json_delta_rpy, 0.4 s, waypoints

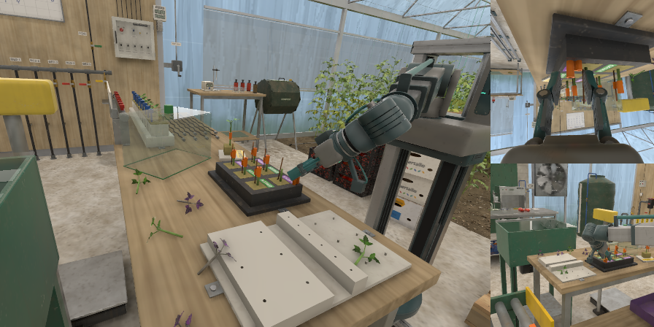R 684 92 938, 23 -68 -70, 95 31 2, 33. Camera 1099 543 1174, -46 -81 -35, -88 47 7

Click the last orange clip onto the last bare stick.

{"arm": {"position": {"x": 4.0, "y": -0.5, "z": -2.6}, "rotation": {"roll": 41.7, "pitch": 12.9, "yaw": 2.9}}}
